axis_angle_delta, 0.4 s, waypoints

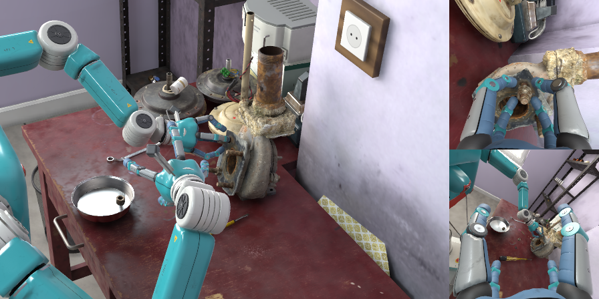R 372 -268 376, 16 94 -29, 96 -23 -19, 126, tips 0 -73 123, 72 0 123, 0 72 123, -72 0 123. L 676 55 122, 93 -23 -29, 37 52 77, 36, tips 0 25 123, 25 0 123, 0 -24 123, -24 0 123. Camera -99 -1242 1227, 41 68 -60, 87 -49 5

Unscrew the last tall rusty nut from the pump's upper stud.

right position: 0.0 0.0 0.0; rotation: 0.39 -0.91 -0.13 0.1
left position: -0.1 0.0 -0.1; rotation: 0.93 -0.22 -0.30 49.0; gripper: 2.4; thumb: 0.0 -0.7 0.0; index: -0.5 0.0 0.0; middle: 0.0 0.5 0.0; ring: 0.5 0.0 0.0
